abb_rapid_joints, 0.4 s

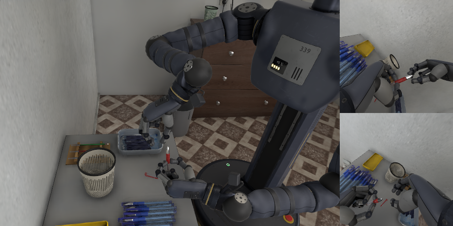R joints 66 29 -73 112 38 -105 102, 520 -91 803, -1 12 -99, 87 -49 -7, 15, tips 15 31 124, 24 61 125, 6 62 125, -10 40 66, -22 40 59. L joints 11 11 -25 86 104 -36 8, 514 -48 756, -12 -99 8, -99 13 8, 1, tips 18 -34 107, 19 -55 108, 6 -45 64, -10 -42 57, -22 -41 52. Torso joints 562. Camera 827 316 1263, -52 -63 -58, -81 58 10
T_ROB_R: MoveAbsJ [65.8,29.1,-73.1,112.3,37.9,-105.3,101.5], vmax, fine, tool0;
T_ROB_R: g_MoveTo 15.0;
T_ROB_R: Set_thumb [15.2,31.4,124.0];
T_ROB_R: Set_index [23.7,61.3,125.2];
T_ROB_R: Set_middle [6.2,61.6,125.0];
T_ROB_R: Set_ring [-9.9,40.5,65.9];
T_ROB_R: Set_little [-21.6,39.5,59.2];
T_ROB_L: MoveAbsJ [10.7,11.1,-25.5,86.4,103.9,-36.1,7.7], vmax, fine, tool0;
T_ROB_L: g_MoveTo 0.5;
T_ROB_L: Set_thumb [17.8,-34.5,106.7];
T_ROB_L: Set_index [19.0,-54.9,108.2];
T_ROB_L: Set_middle [6.4,-45.1,63.7];
T_ROB_L: Set_ring [-10.1,-42.1,57.5];
T_ROB_L: Set_little [-22.1,-40.9,52.3];
Set_torso [562.0];

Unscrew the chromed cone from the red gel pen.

T_ROB_R: MoveAbsJ [74.1,22.3,-77.4,104.5,50.2,-114.8,124.3], vmax, fine, tool0;
T_ROB_R: g_MoveTo 16.4;
T_ROB_R: Set_thumb [14.6,31.1,124.8];
T_ROB_R: Set_index [24.2,62.3,125.5];
T_ROB_R: Set_middle [6.1,62.7,125.3];
T_ROB_R: Set_ring [-9.9,40.5,66.3];
T_ROB_R: Set_little [-21.4,39.5,59.2];
T_ROB_L: MoveAbsJ [10.7,10.9,-25.4,86.1,104.1,-36.2,7.4], vmax, fine, tool0;
T_ROB_L: g_MoveTo 0.4;
T_ROB_L: Set_thumb [18.6,-38.7,105.2];
T_ROB_L: Set_index [19.7,-50.9,106.1];
T_ROB_L: Set_middle [6.4,-45.1,63.8];
T_ROB_L: Set_ring [-10.2,-42.1,57.4];
T_ROB_L: Set_little [-21.7,-40.9,52.4];
Set_torso [563.5];
